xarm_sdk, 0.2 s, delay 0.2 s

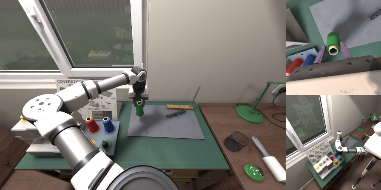R 703 23 171, 1 0 -100, -10 -99 0, 42. Base. Head 0 42. Camera 254 0 658, 74 0 -67, 0 -100 0
arm.set_servo_cartesian([702.8, 22.5, 170.7, 179.9, -0.3, -5.9])
arm.set_gripper_position(326)
base.move(0.0, 0.0, 0.0)
head.move(0.0, 41.9)

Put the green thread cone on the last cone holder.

arm.set_servo_cartesian([609.9, 66.1, 197.3, 179.8, 0.2, -5.9])
arm.set_gripper_position(283)
base.move(-0.2, -0.2, 0.0)
